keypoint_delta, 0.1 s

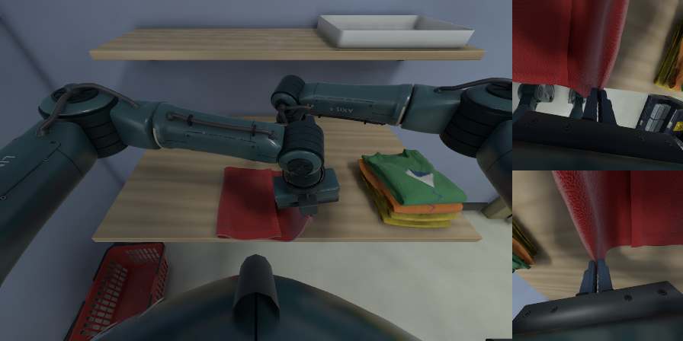R 115 379 449, 22 95 23, -97 23 0, 4. L 114 378 250, 24 96 14, 97 -24 -1, 4. Base. Head 0 45. Camera 1260, 0 71 71, 100 0 0

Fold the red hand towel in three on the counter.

R477499500509495500519496500 L481499500508495501518496501 B500500500
